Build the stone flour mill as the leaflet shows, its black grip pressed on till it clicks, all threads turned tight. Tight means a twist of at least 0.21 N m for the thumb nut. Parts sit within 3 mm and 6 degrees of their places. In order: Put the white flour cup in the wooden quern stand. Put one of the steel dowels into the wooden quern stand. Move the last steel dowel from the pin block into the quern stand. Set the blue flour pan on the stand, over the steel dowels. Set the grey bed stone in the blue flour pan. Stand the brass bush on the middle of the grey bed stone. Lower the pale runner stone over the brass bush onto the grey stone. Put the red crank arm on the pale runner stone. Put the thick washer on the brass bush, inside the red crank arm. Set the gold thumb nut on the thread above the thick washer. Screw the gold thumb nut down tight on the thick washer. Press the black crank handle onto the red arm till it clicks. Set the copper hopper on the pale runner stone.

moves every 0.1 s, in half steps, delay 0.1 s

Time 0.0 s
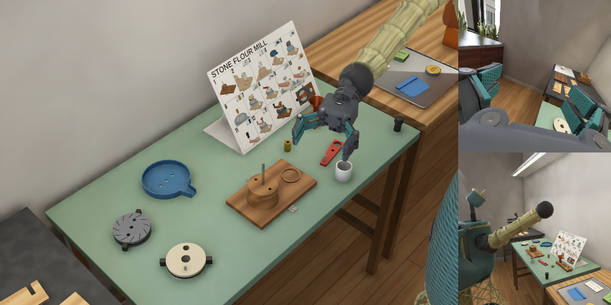C543 R542719488451515414413503550112e653680619

hold
R500496500
R500490500e500490500
R500482497e498482501
R500474497e498474501
R499464498e500466500
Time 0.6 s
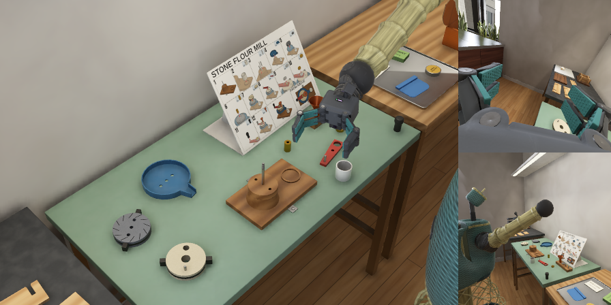C543 R542714487451515414413503550112e653676618

R500456500e503456497
R502450499e506448495
R500448497e505448496
R499456498e499456498
R497458500e500458500
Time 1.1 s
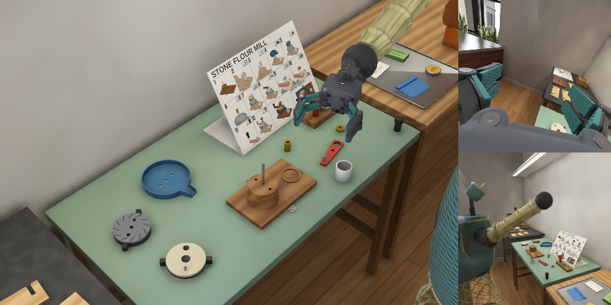C543 R542701487451515414413503550112e654663618

R500462500e500462500
R502464499e498464501
R500462497e498462501
R499460498e498462501
R500458500e500458500
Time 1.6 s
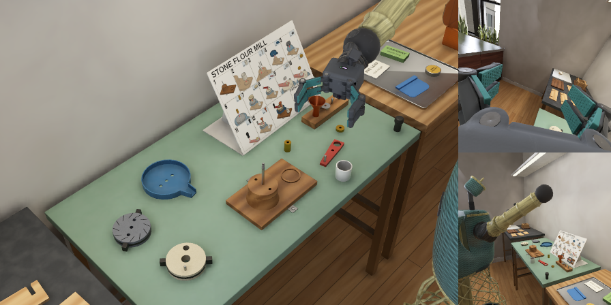C543 R542691487451515414413503550112e654652618

R500456500e500456500
R499456498e500456500
R499460498e500460500
R500462500e500462500
R502460499e500460500
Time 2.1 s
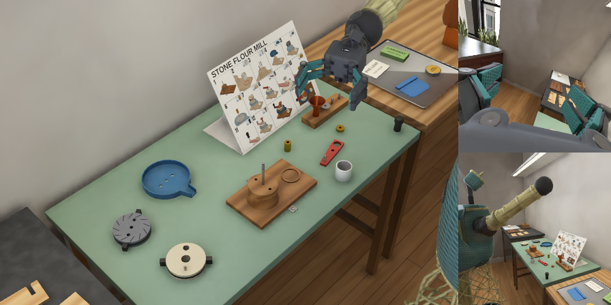C543 R542678488451515414413503550112e654641618

R502458499e500460500
R499458498e500460500
R499460498e500460500
R499462498e500460500
R500462500e498462501
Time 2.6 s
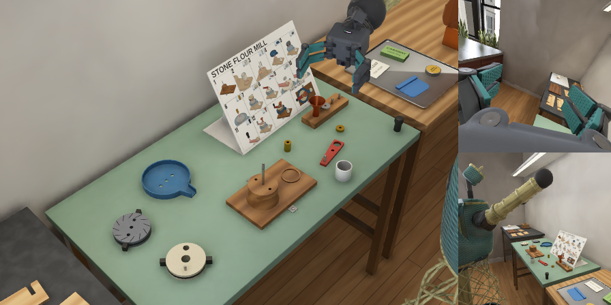C543 R542668488451515414413503550112e654629617

R502460499e498460501
R500456497e500458500
R499458498e500460500
R499462498e498462501
R500468500e495466504
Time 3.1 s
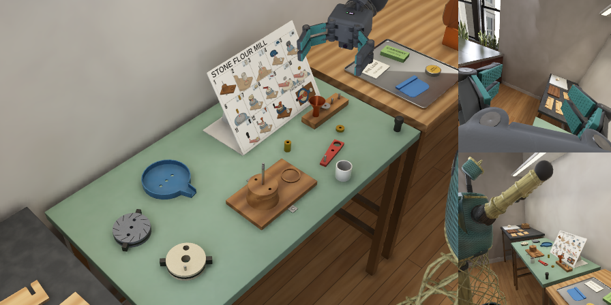C543 R542657487451515414413503550112e654618618

R500474500e494474508
R499484498e494486505
R500492497
hold
hold
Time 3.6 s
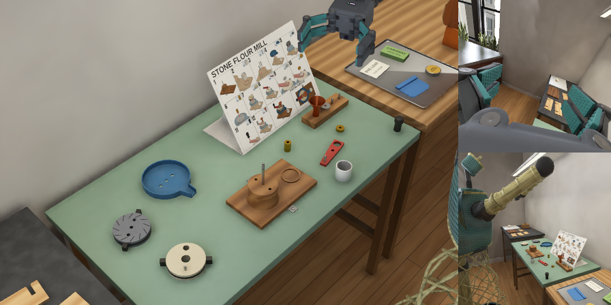C543 R542654487451515414413503550112e653615619

hold
hold
B500500499
B504500490
B512500474
R498500504 B519499458
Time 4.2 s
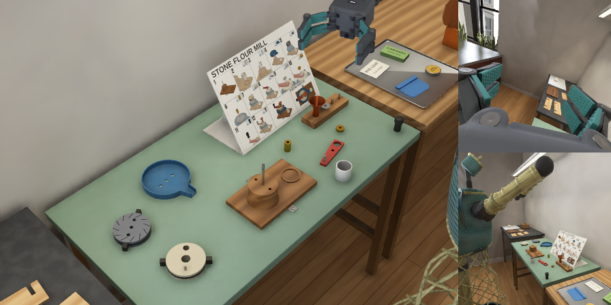C543 R542653492448515416415503553112e657615620

B523499448
B523499449
B519499458
B512500473
hold
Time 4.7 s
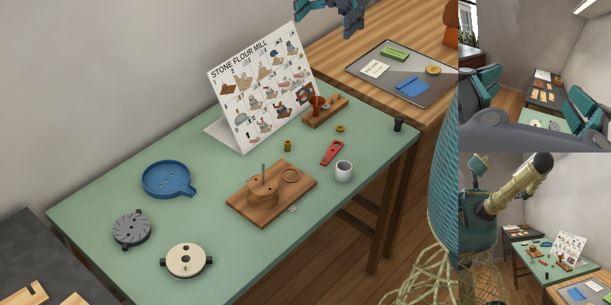C543 R541654517435515425425503566112e676614623

R499500492
hold
hold
hold
hold
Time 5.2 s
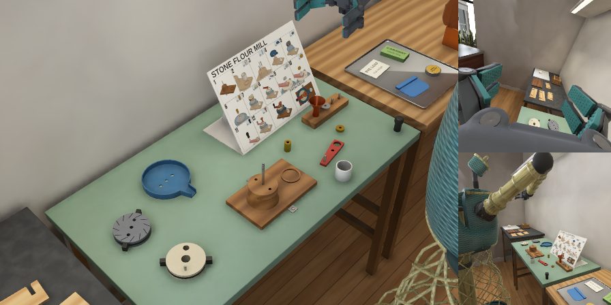C543 R541654517435515425425503566112e676615623

hold
R513508513504500498500
R527518531508500493500
R538540542511500488500
R542566547515500487500
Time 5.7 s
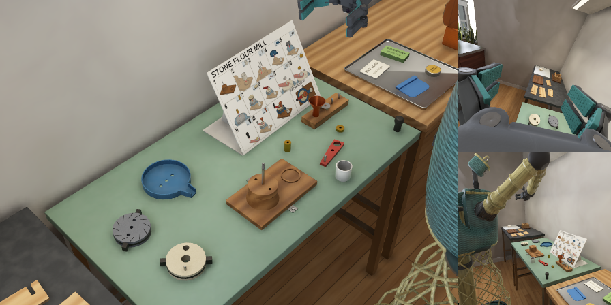C543 R547660524436523427425503566112e684607617

R538586546517500485500
R533594543518502483500
R529598537518502483500
R530600533519500485500
R530602530519500485500
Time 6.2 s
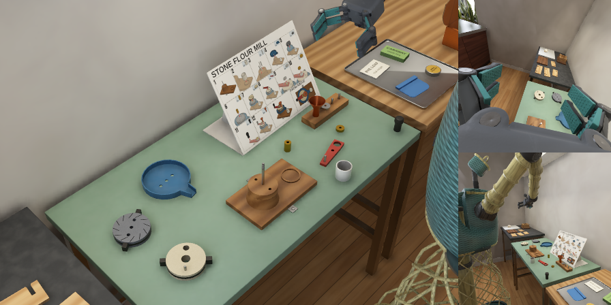C543 R556683534439540431426503567112e688600611

R525602529518500483500
R523604530518500483500
R522604527519500482482
R523602525519500482500
R522600524518502483464
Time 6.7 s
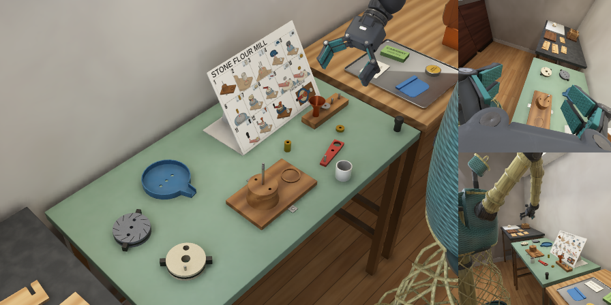C543 R562712542447559439426503567099e676597610

R522602524518502486500
R522602527519500485500
R524602528518500483500
R522600524518502483500
R522600524519500485500
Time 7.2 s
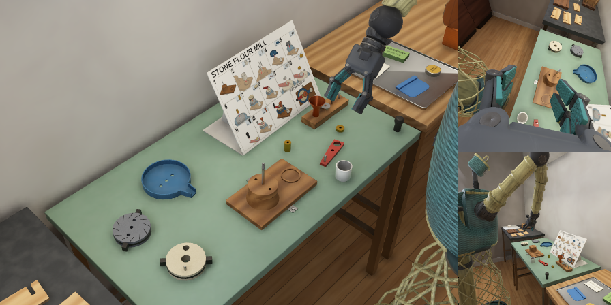C543 R569740549456574450427502568076e658602614

R522600527518500486500
R522602527517502485500
R523600525517502485500
R522600524519500485500
R520600523519500485500
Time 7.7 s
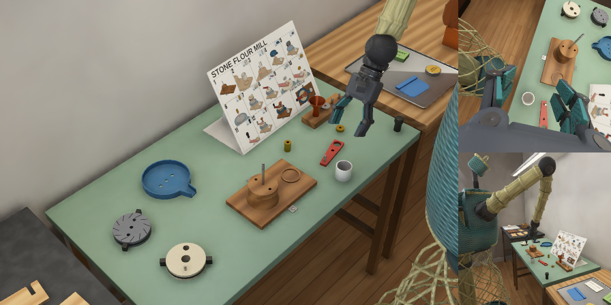C543 R575771557468588465427501569076e639615620

R520600523517502485500
R522598524517502485500
R520588523515500487500
R517572518513500490500
R510550513510500493500
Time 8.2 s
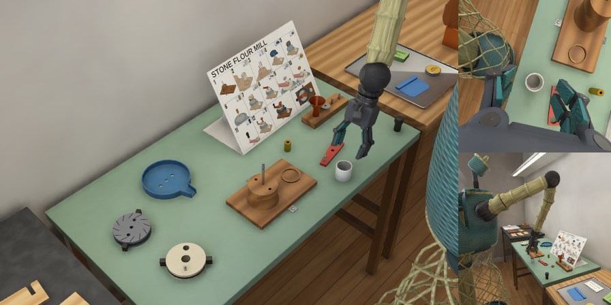C543 R580795563478595476428501569076e621631623

R507532508508500496500
R503514502
hold
hold
hold
hold
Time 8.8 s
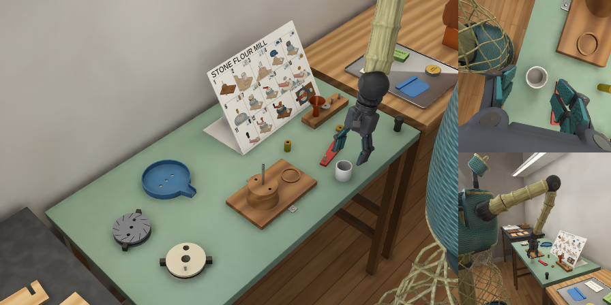C543 R581798564479596479428500569076e618635623

hold
hold
hold
R492516497e480514497
R488536496e473534502
R486546495e478550509
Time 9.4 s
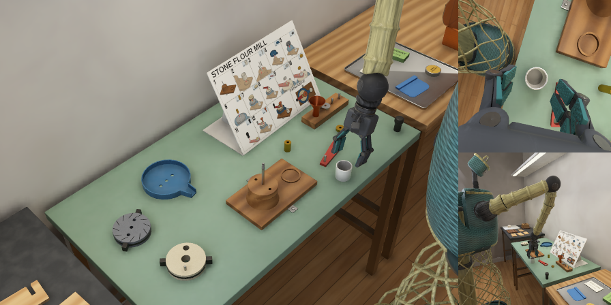C543 R580802563479596479428500569076e615638623

R488546493e484554511
R493536492e488544509
R495524494500502500500e494528508
R496510495e499516504
R500504497e500504503
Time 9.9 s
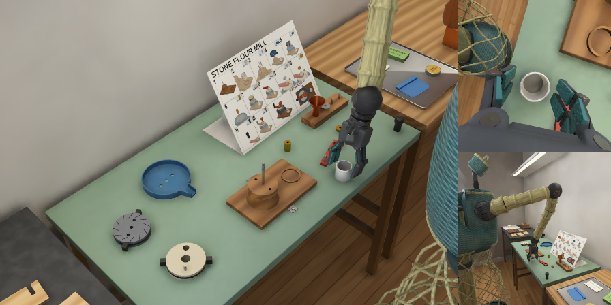C543 R578810562480596479429500570076e612648625

Re502502501
R500500500500500500465
hold
hold
hold
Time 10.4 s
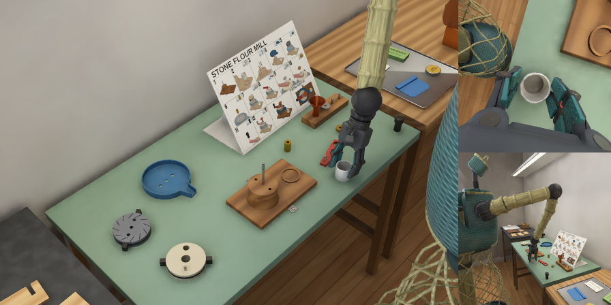C543 R578810562480596479429500570048e612648625

hold
R500498500
hold
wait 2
R498482499503510500500
R491462498505524496500e514474498
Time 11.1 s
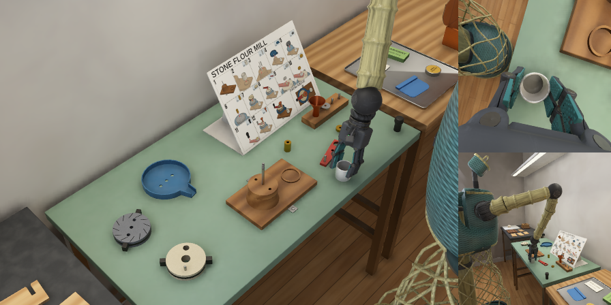C543 R577808562479596481433500574048e613647625

R474450498507536498500e509468492
R454450495506544499500e497470488
R430460489504552498500e483486487
R411476488501558498500e473508489
R406492488499560502500e471532495
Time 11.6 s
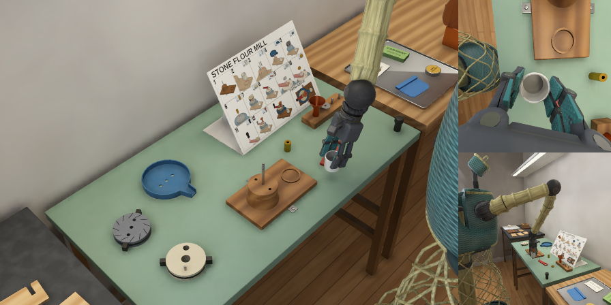C543 R562798560476597494469498595048e610642622

R407500490498558506500e475544503
R419508491498550506500e478556506
R435516493498540506500e482556507
R456516494498530506500
R472512497499518504500
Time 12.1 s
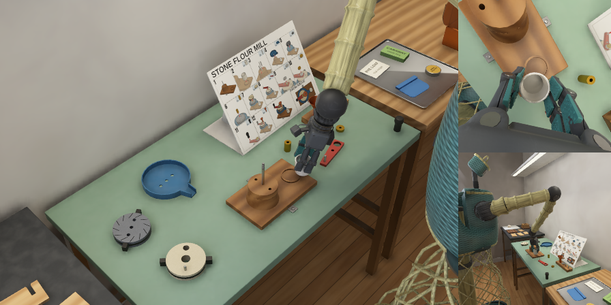C543 R543800558472596504512500599048e603654622

R488506499499508502500
R497502498499502502500
hold
hold
hold
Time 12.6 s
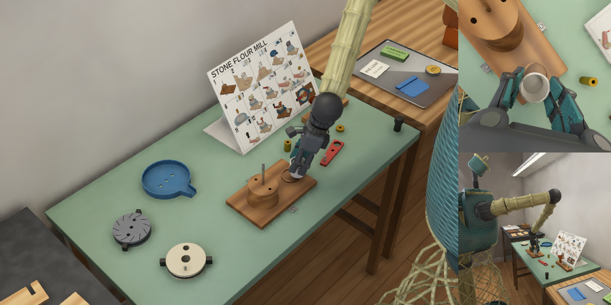C543 R541801558471596504515500599048e603657622

hold
R498500499
R494504501
R490506503
R490504503
R490504503
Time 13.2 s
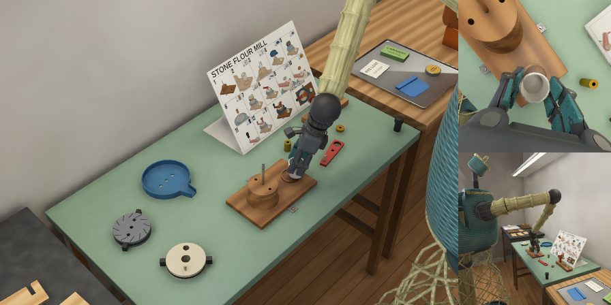C543 R539802558471596504515500599048e602657622

R492504501
R490504500
R489504502
R490506503
R493508502
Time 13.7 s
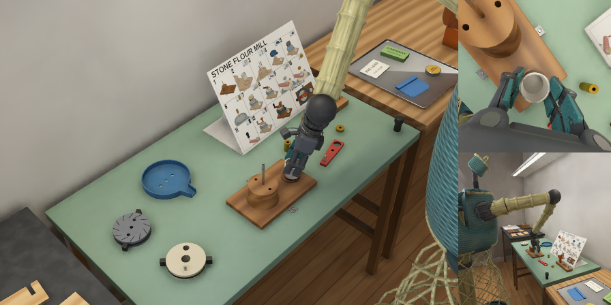C543 R536804559471596504515500599048e600658621

R496508499
R498510499
R500510500
R500510500
R500500500
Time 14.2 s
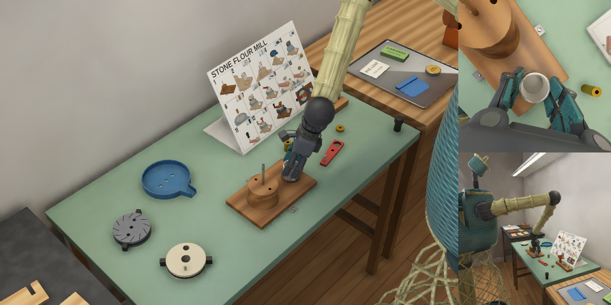C543 R536806559471596504515500599048e599660621

hold
hold
hold
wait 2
R498500499500500500520
hold
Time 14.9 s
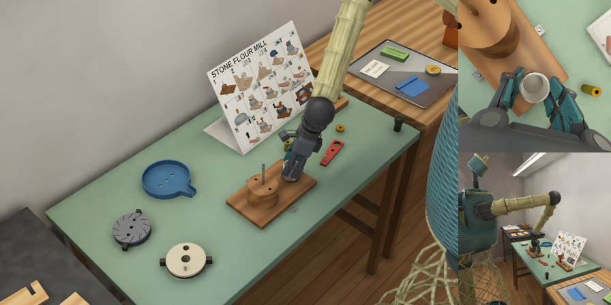C543 R536806559471596504515500599049e599660621

hold
hold
hold
hold
R506478499
R514458501
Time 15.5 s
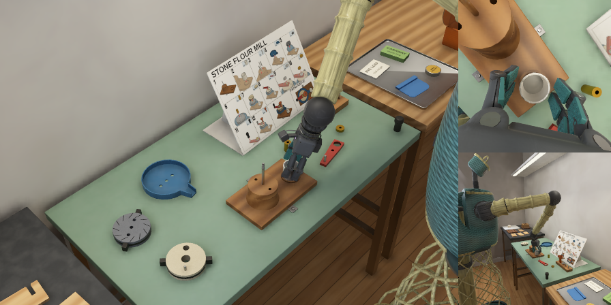C543 R536804559471596504515500599068e600659621

R522452511505502496500
R527458531508504493500
R533462555510504493500
R539466580513504493500
R545468590514504495500
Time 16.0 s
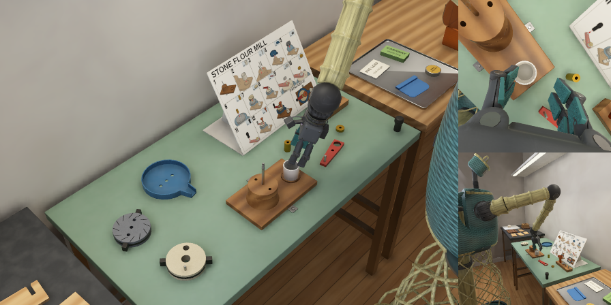C543 R543794568475596511517493598068e608644622

R548472592512506497500
R548478592510506497500
R548480592508504499478
R548482592504504501500
R551482592502504501460
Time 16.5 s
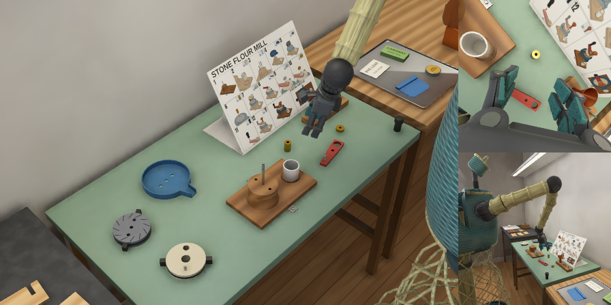C543 R558787596477595520522485596057e629635627

R551484592500504500467
R549486590e568468504
R548490592498502499500
R548496592496502495500
R552504590492504491500
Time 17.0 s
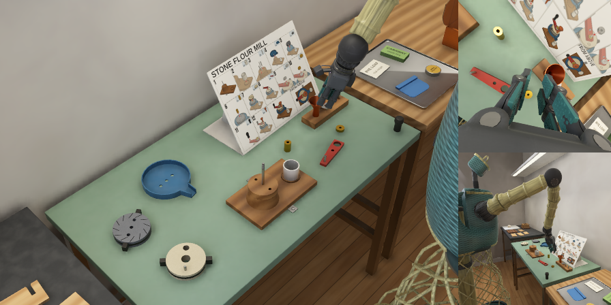C543 R572784622478596519524486596024e647627628

R550510586490504490500
R538510572490502490500
R528510556491502488500e461484482
R522510547491502488500e527522518
R529514545490502487500e569548538
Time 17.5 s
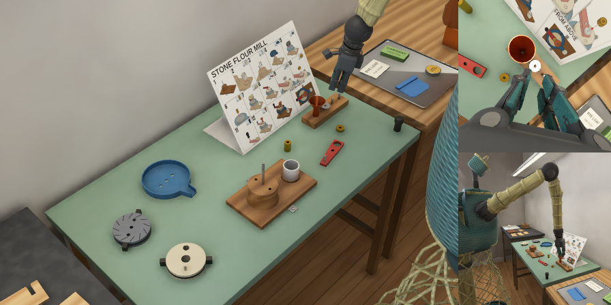C543 R582787640487599510525493597024e644622625

R534520551487502485500e574562541
R530524550486502482500e559564535
R518518536490500487500e533546523
R509510517494500491500e513528513
R504500505e504510505
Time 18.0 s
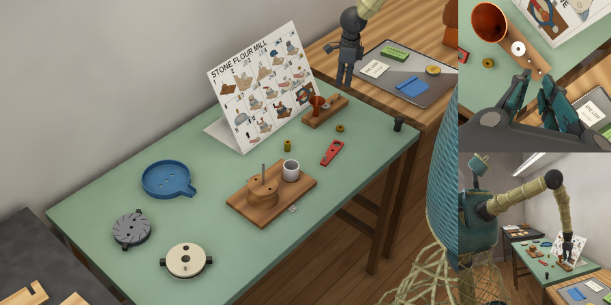C543 R588792652499600500526500597024e656636633

hold
hold
hold
hold
R503524502
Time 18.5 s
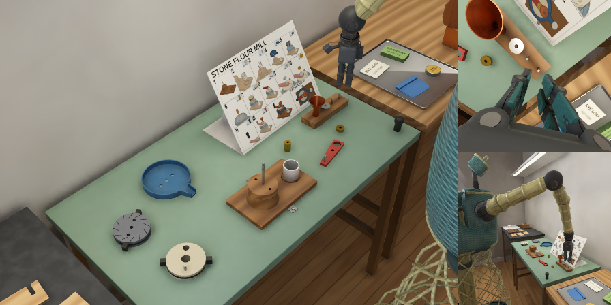C543 R589792652500600500526500597024e657636633

R505548504
R505564504
R502566504
R502554504
R500536500
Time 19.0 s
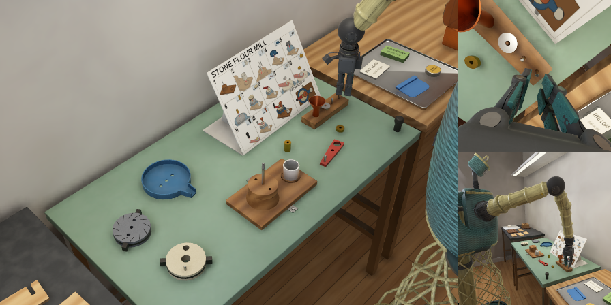C543 R590806653501600500526500597024e651647636

R500514497
hold
hold
R500498500500500500476
hold
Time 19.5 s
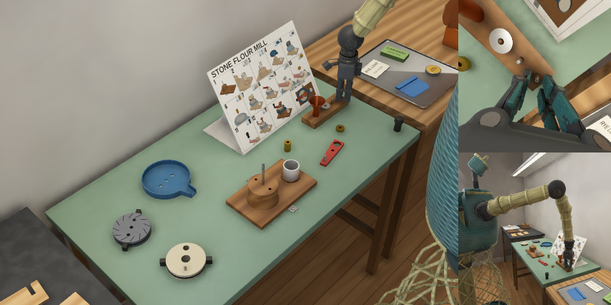C543 R590810653500600500526500597024e650649636

hold
hold
hold
hold
hold
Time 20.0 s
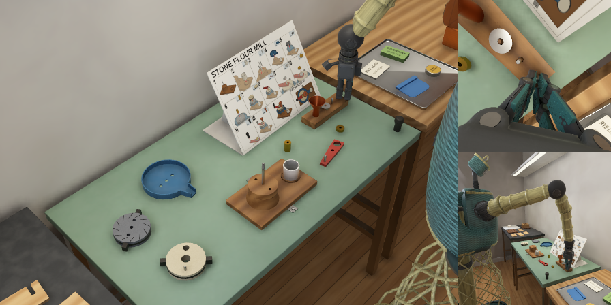C543 R590809653500600500526500597007e650649636

hold
R498488499
R498474499
R500462497e515474494
R499456494502498501500e519466492
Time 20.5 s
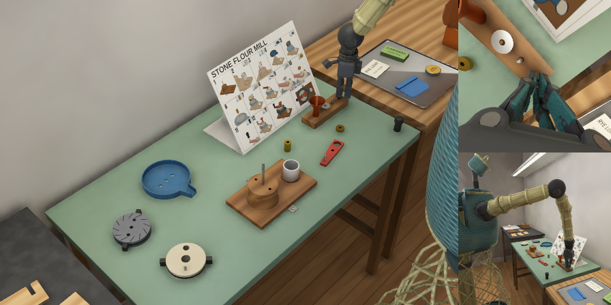C543 R590805653500600500526500597007e652645636

R489446484505486506500e513454487
R475440471509474512500e503440480
R459436451515466514500e476424469
R447436437519460515500e447414457
R443442429517460513500
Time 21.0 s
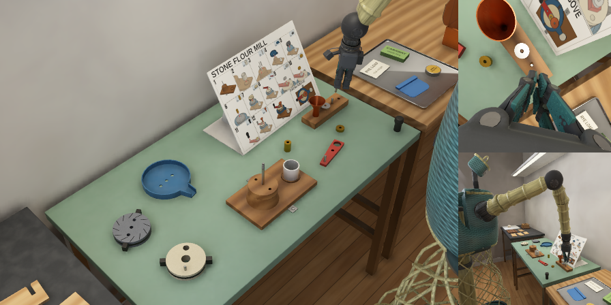C543 R582789644488599510501490600007e648627628

R443452426517460511500e460448467
R441464425517460508500e491482488
R438474420517460508500e493504500
R433484416515458504500e470506497
R428488413514458498500e443502486
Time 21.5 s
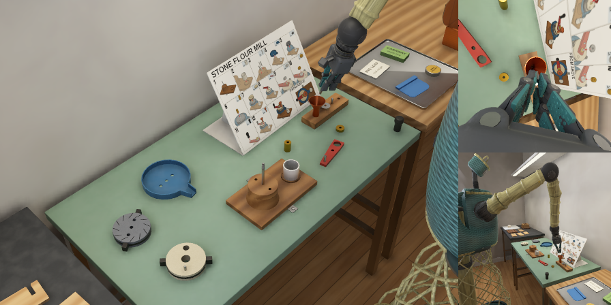C543 R565780622476595518465474590007e639621624

R429496411514458495500e417498474
R432500411512458494500e402490460
R434506412510460493500
R433510413510460493500
R433510413509458492500
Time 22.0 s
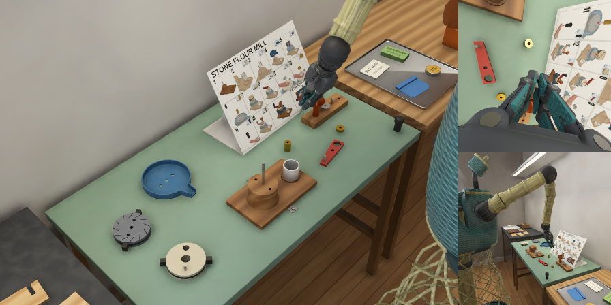C543 R546780598475595519432468566007e612620612

R433510413508458489500
R433510413505460486500e400498426
R436512416504462485500e421510442
R437512417499460484500e432516448
R437514417496458482500e432516443
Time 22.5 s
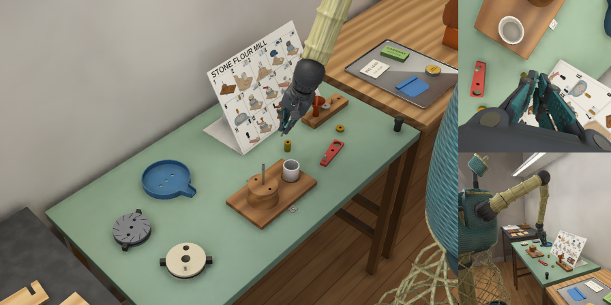C543 R528784574480597515409476534007e586620593

R436514416495460481500e443528459
R437512417493460480500e464550498
R447512424490462480500e477564520
R453512434489466482500
R458512446490472487500
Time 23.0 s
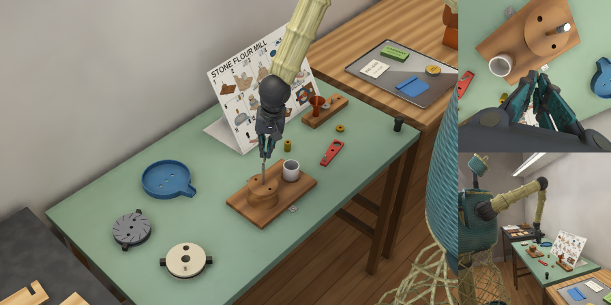C543 R513787555494600505400494503007e575634590

R470508460492480491500
R484504475496488495500
R494500491
hold
R500500500
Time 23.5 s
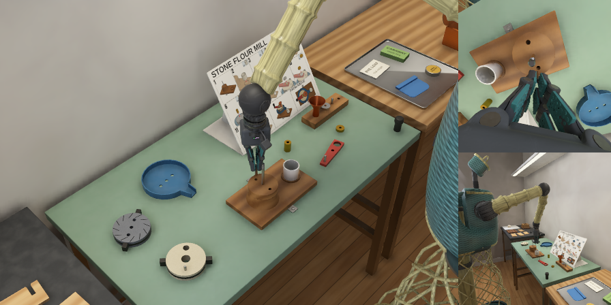C543 R508789547500600500400500490007e573640591

hold
hold
hold
R502500501
hold
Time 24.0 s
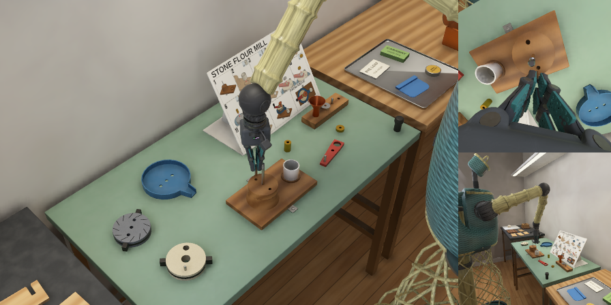C543 R508789547500600500400500490007e573640591

hold
hold
R501502498
R499504494
R499504492
R498504489
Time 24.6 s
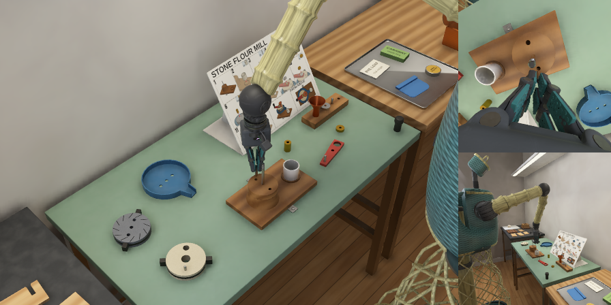C543 R507790546500600500400500490007e572641591

R500506490
R499508494
R500510497
R500510500
R500510500
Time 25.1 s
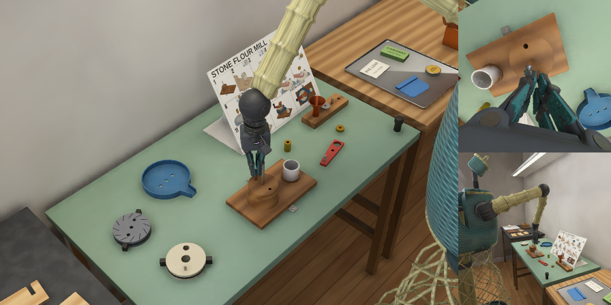C543 R507792545500600500400500490007e571642590

R500510500
R500510500
R500510500
R500510500
R500510500
